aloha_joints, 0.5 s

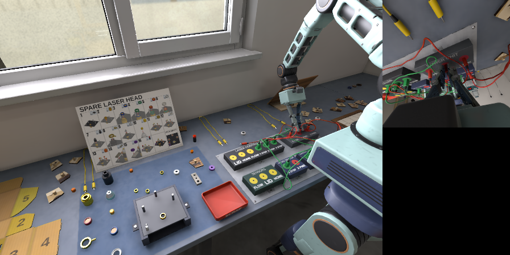R joints 19 61 -2 91 -6 64 -6, 357 -158 54, -59 10 -80, -18 -98 1, 10. Torso joints 453. Base. Camera -118 592 587, 76 -32 -57, -41 -91 -4
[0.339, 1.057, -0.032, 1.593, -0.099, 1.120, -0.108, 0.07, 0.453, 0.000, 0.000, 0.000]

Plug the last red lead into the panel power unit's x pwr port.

[0.338, 1.049, -0.031, 1.602, -0.098, 1.110, -0.107, 0.17, 0.453, 0.000, 0.000, 0.000]
